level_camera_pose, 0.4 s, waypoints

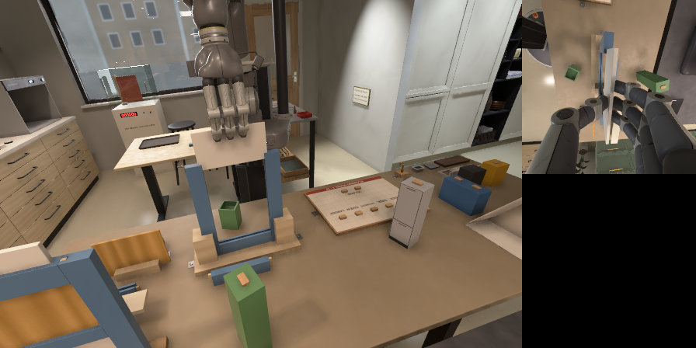R -91 162 539, 3 99 -14, 27 -14 -95, 0, tips 0 -11 176, 30 13 178, 0 12 178, -30 11 178. Base. Camera 554, -4 47 88, 100 9 0
R477540385503599486527486405000t500500500i500500500m500500500r500500500 B500500500

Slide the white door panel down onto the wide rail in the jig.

R477579385506596472526472408000t500519491i500490496m500485493r500488495
